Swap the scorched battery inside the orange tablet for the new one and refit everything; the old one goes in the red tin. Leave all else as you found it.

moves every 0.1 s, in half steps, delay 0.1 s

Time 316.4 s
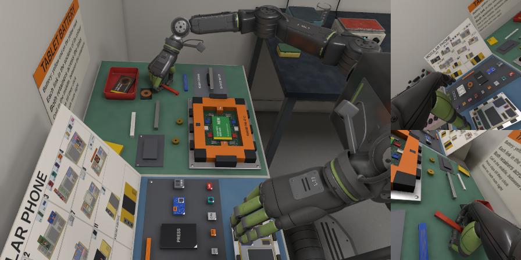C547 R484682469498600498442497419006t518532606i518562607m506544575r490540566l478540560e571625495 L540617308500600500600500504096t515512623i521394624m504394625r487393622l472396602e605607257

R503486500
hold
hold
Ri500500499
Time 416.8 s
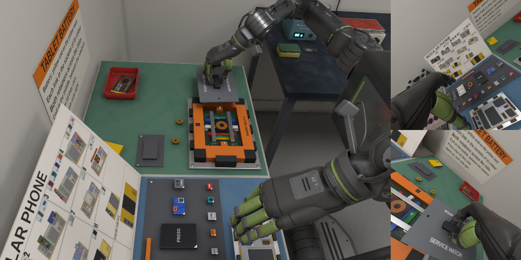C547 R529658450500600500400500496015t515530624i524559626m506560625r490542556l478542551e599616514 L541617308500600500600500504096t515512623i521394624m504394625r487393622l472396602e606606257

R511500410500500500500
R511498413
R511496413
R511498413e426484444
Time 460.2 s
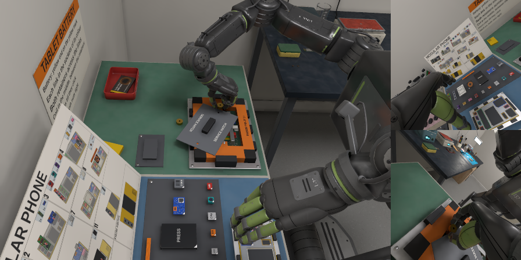C547 R533668435500600500600500506015t515530624i524560625m506559625r490540565l479539559e561605479 L540617308500600500600500504096t515512623i521394624m504394625r487393622l472396602e606606257

R500498503500616500500t502517495i498492498m500492496r500500497e541504562
R500498503498616501500t503519494i498491497m499491496r500500497l501501497
R501498502498618501500t503521493i498489496m499489495e564500577
R502498503498618501500t503523491i498487495m499488494r500500497l500500498
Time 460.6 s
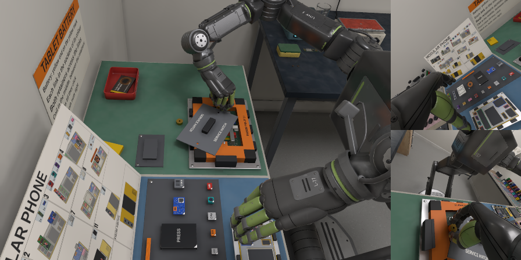C547 R532668435500600501568501426013t515532624i523560625m506559625r490540561l479540555e571606494 L540617308500600500600500504096t515512623i521394624m504394625r487393622l472396602e606606257

R500498503498616501500t503525490i498487495r500500497l500500498e575496568
R500498503498612501500l500500498
R501498502498606501500t504524491i498486495r500501497l500501498
R503498500498592501500e559486533
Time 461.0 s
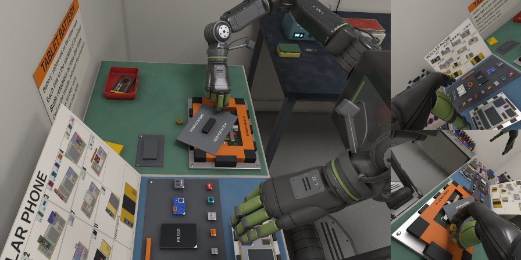C547 R532668436500600501490501400012t514533623i524561625m505558624r490540558l479540553e588605507 L541617308500600500600500504096t515512623i521394624m504394625r487393622l472396602e606606257

R503498500498576501500
R502498499498568501500r499501499l500501499
R503498498500566500500
R503498498500562500500i497486494m500492496r500501499l500501499e512488503
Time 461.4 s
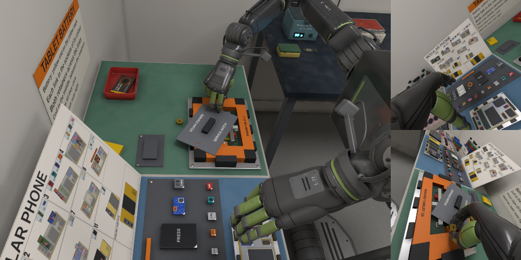C547 R532668436500600500440500420011t514533623i524560625m505556624r490542556l478541551e595601510 L540617308500600500600500504096t515512623i521394624m504394625r487393622l472396602e606606257

R503498498500560500500e508508507
R503498500500562500500e498524504
R502498499500564500500e487524500
R502498499500564500500
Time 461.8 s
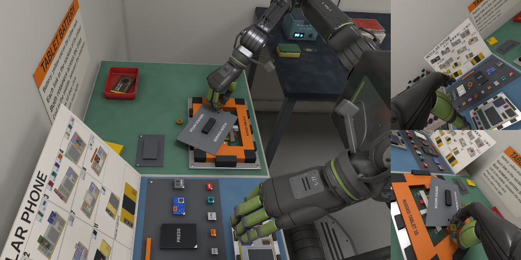C547 R532668436500600500410500456011t513533623i524560625m505556624r490542556l478541551e595604511 L541617308500600500600500504096t515512623i521394624m504394625r487393622l472396602e606606257

R500498500500564500500
R500498500502564499500
R500498500502566499500t507524490r499501500
R500498500502564499500
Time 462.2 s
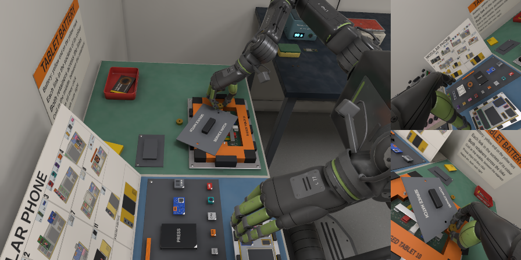C547 R532668436500600499400500503011t513533623i524560625m505556624r490542556l478541551e587602505 L541617308500600500600500504096t515512623i521394624m504394625r487393622l472396602e606606257

R500498500502564499500
R500498500502566499500e443476446
R500498500503566500500
R498498501503566500500
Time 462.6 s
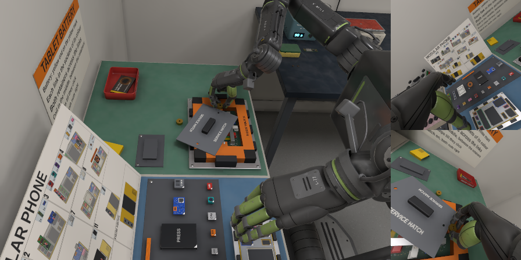C547 R533668436500600499413500550011t514533623i524560625m505556624r490543556l478541551e575598495 L541617308500600500600500504096t515512623i521394624m504394625r487393622l472396602e606606257

R498498501502564499500e457482445
R498496501502564499500i497485494m500494497
R498496501502566499500e465490449
R498498501500566500500
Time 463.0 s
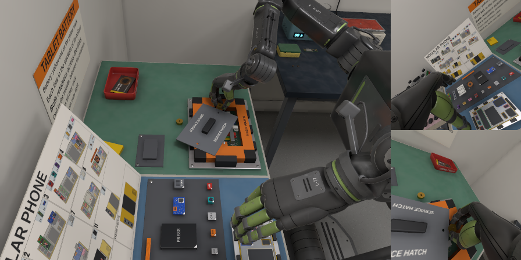C547 R533668436500600500446500584011t514532623i524560625m505556624r490543556l478541551e567595484 L541617308500600500600500504096t515512623i521394624m504394625r487393622l472396602e606606257

R498498501500566500500
R498498501502566499500e478492459
R498496504502564499500e484482459
R498496504502564499500e488480461
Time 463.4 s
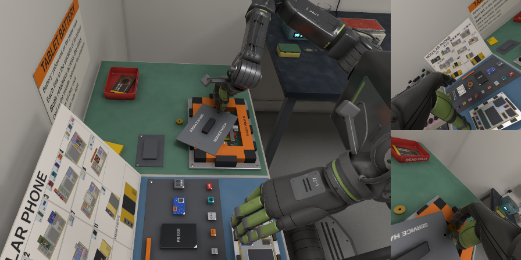C547 R533668436499600500492500600011t513532623i524560625m505556624r490543556l478541551e562594476 L541617307500600500600500504096t515512623i521394624m504394625r487393622l472396602e606606257

R498498504500550500500e494478469
R498496504500524500500
hold
Rt508525490
